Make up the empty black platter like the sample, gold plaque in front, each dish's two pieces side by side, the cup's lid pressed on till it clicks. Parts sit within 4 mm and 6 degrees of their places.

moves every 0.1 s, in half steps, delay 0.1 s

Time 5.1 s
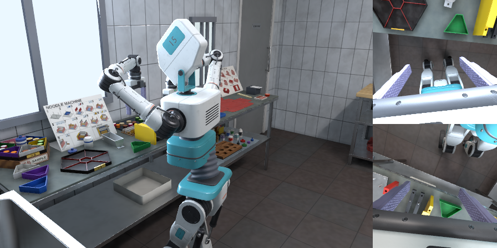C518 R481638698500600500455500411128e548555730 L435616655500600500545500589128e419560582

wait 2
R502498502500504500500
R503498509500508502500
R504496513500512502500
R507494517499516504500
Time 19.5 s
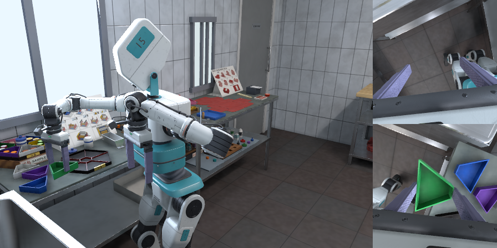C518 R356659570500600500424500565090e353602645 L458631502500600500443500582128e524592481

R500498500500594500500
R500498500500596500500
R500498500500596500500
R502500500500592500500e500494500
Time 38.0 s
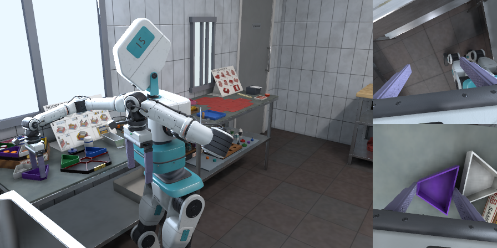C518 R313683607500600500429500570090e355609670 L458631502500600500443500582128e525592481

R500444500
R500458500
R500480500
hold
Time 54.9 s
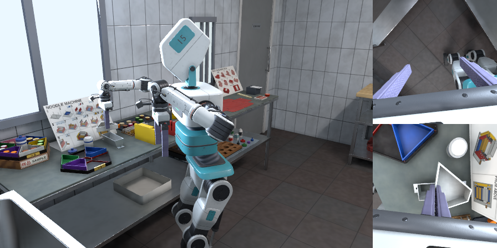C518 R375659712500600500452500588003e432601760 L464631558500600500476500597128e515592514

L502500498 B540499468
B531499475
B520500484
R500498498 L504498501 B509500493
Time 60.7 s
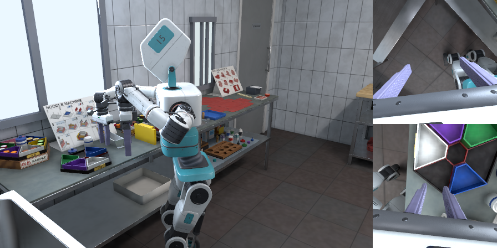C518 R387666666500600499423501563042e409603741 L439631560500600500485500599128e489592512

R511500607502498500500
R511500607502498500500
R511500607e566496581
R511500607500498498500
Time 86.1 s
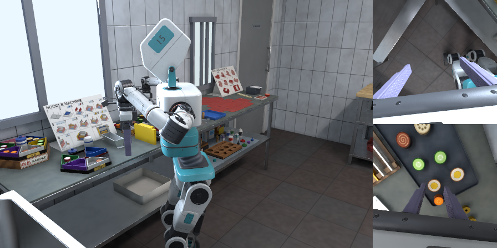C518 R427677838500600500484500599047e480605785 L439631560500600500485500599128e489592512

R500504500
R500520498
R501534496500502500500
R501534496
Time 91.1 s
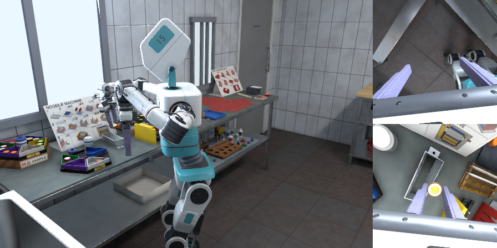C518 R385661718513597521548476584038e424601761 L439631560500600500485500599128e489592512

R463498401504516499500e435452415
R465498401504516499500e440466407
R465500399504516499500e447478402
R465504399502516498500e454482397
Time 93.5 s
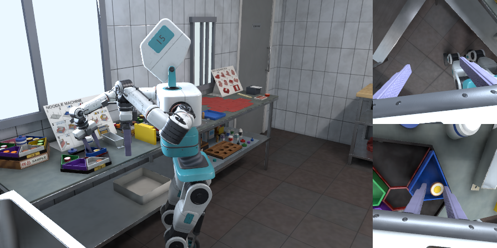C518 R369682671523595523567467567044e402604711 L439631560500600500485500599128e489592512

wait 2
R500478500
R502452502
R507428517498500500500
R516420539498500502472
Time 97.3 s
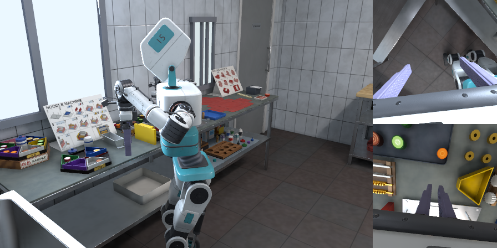C518 R457670833501600501566498575016e509609779 L439631560500600500485500599128e489592512

R545524562
R524530538500500500500
R509520518
R501506504502500500500
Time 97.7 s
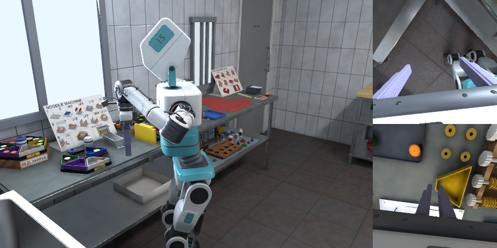C518 R466676844500600499566501575016e504609781 L439631560500600500485500599128e489592512

R500500500
hold
R500502500
R498514498e502512498
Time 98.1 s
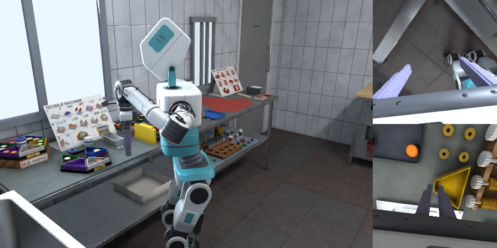C518 R466676844500600500566500576016e505609781 L439631560500600500485500599128e489592512

R498526498
R498532498
R498534498
R500528498502498500500
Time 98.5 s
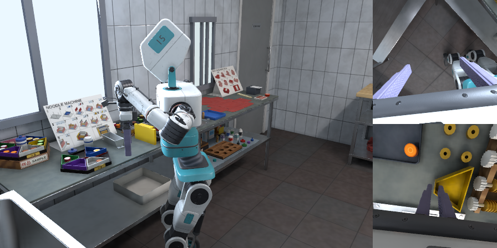C518 R465682844500600500566500576016e505612781 L439631560500600500485500599128e489593512

R500520500
R500510500
hold
hold
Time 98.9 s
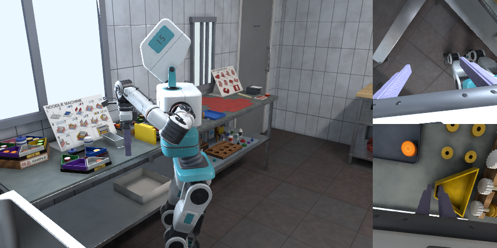C518 R465685844500600501565500576016e506613780 L439631560500600500485500599128e489593512

R500500500500500500495
hold
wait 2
R500500500500500500497
hold
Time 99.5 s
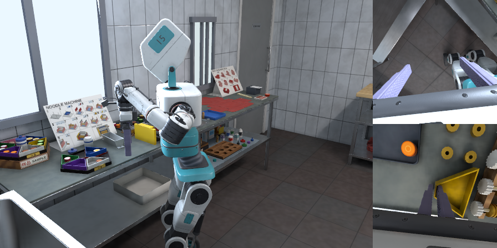C518 R465685844500600501565499576007e506613780 L439631560500600500485500599128e489593512

R500500500500500500497
hold
hold
hold
R500488500
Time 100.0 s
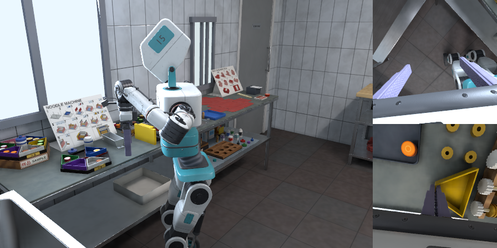C518 R465685844500600500565500576003e506613780 L439631560500600500485500599128e489593512

R500466500
R500450500
R500444500e497486504
R500458500
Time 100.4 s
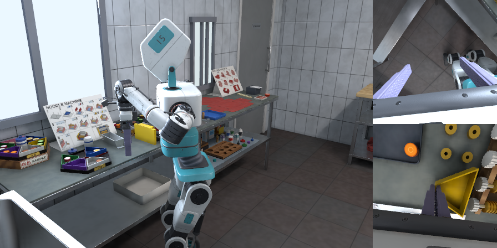C518 R465678844500600500565500576003e506610780 L439631560500600500485500599128e489593512

R500482500
hold
hold
hold
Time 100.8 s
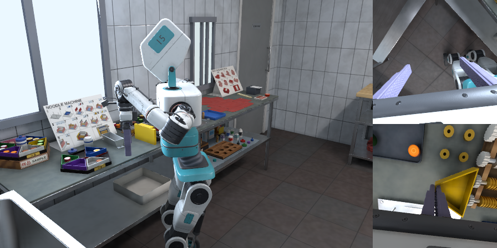C518 R466674844500600500565500576003e506610780 L439631560500600500485500599128e489593512

R498476500
R498448498
R496420489
R491404480500502500500
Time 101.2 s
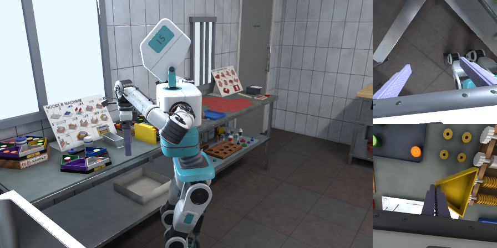C518 R465664843500600501565500576003e506606780 L439631560500600500485500599128e489593512

R483402467500504500500e507448497
R475410452500504500500e516432488
R464432432500504500500e523428481
R455454414498506500500e524446479
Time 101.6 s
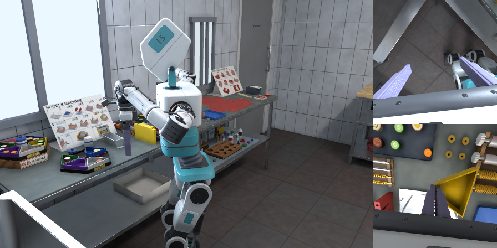C518 R460645832500600501567499574003e510593778 L439631560500600500485500599128e489592512

R450480405498508500500e523474483
R451500403498508502500
R451508403498508502500
R449510401498508500500
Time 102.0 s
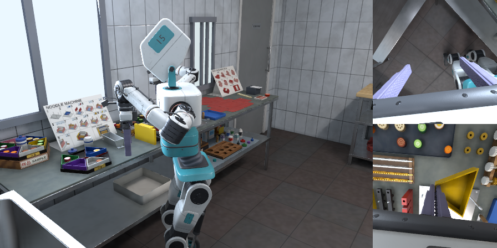C518 R449643811500600501571499570003e514589775 L439631560500600500485500599128e489592512

R447512400498508500500
R447514400498508502500e489504506
R449512403500508502500e480508511
R447512402500508502500
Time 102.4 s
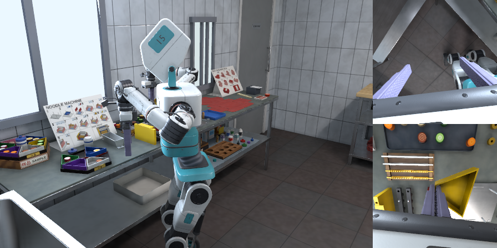C518 R438645790500600501576499565003e511589776 L439631560500600500485500599128e489592512

R449512403498508500500
R449512403498508500500
R447512400498508502500
R449510401498508502500e429518523
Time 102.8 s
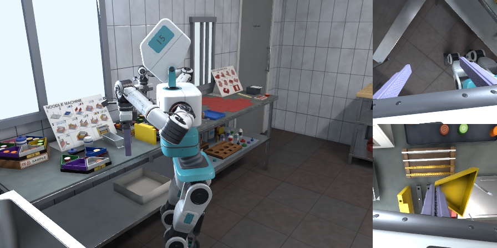C518 R427648768500600501579500561003e501589780 L439631560500600500485500599128e489592512

R449510403500508500500e415526525
R449512403500508500500e403530521
R449512403500506500500e392540515
R449510403498508500500e382554505
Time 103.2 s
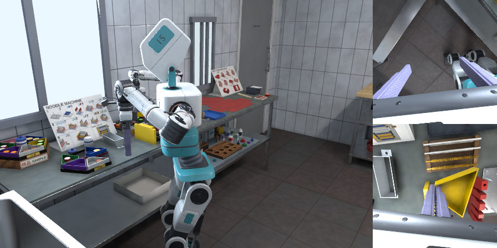C518 R416651746500600501583499556003e479596785 L439631560500600500485500599128e489592512

R449510403498508500500
R449512403500508500500
R449512403500508500500e371558461
R449510401500508500500e380542451
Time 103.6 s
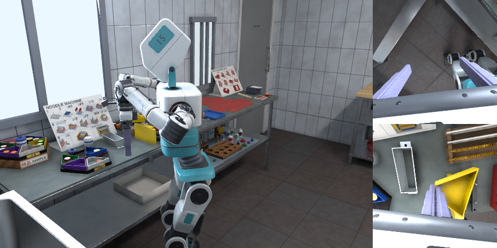C518 R405653725501600500586499551003e450610779 L438631560500600500485500599128e489592512

R449510401500508502500e393524445
R451512401500508502500e404504440
R451510401498508500500e415484438 Le502496500
R449510403498506500500e422472433
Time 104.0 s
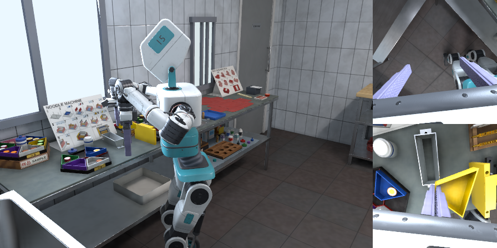C518 R394656703501600500589499546003e428611765 L439631560500600500485500599128e489592512

R449510403500506502500e430474432
R449512403500508502500e433486423
R449512401498508502500e440496418
R451512401498508500500e447486415
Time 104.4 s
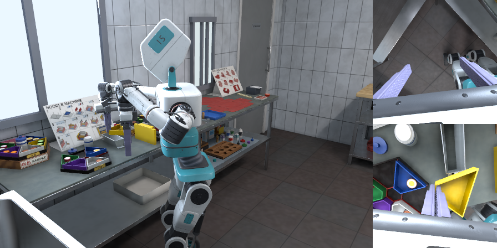C518 R383658681500600501591499541003e413608748 L438631560500600500485500599128e489592512

R451516403500508500500e453484412
R450522405500508502500
R452534409498506502500
R456546418498506502500
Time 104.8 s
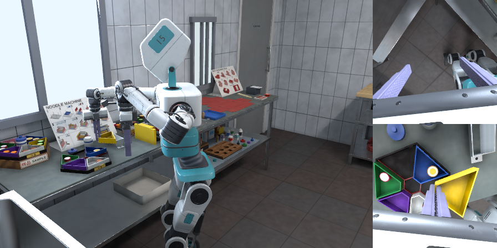C518 R373663661500600501594499535003e404606727 L439631560500600500485500599128e489592512

R472552445
R486548471
R495530491
R498510500
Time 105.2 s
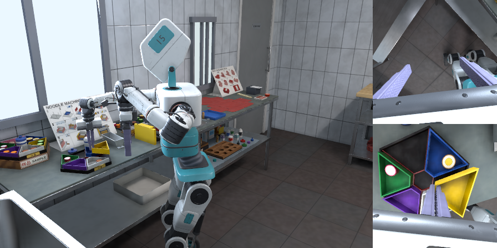C518 R369673652500600500594500534003e403611719 L438631560500600500485500599128e489592512

hold
hold
R500520500500502498500
R500540500
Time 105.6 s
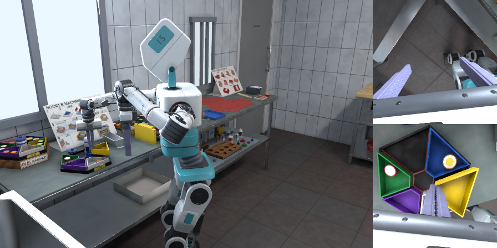C518 R369674652500600500594500533003e403611719 L439631560500600500485500599128e489592512

R500550500
R500544502
R500528500
R500512500500500500511
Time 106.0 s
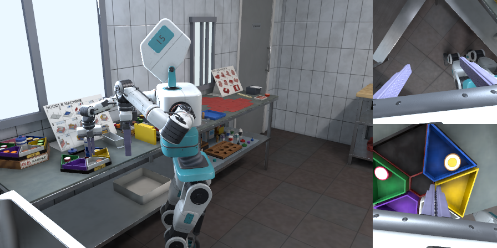C518 R369683653500600500594500533003e403616719 L439631560500600500485500599128e489592512

hold
hold
hold
hold
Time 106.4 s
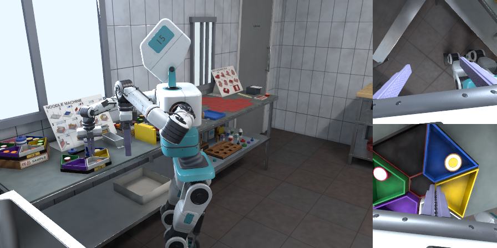C518 R369684652500600500594500533014e404616719 L439631560500600500485500599128e489592512

hold
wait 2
R500476500
R501452506
R507436530500498500500
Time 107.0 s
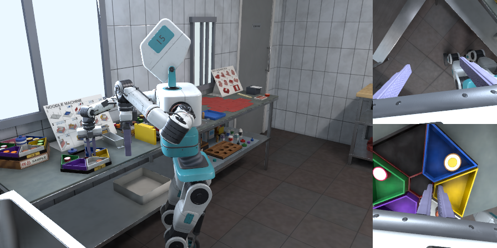C518 R369680652500600500594500533014e403614719 L438631560500600500485500599128e489592512

R515436559500496500524
R521452586500494500500
R524472601500492498500
R524482605500492498500
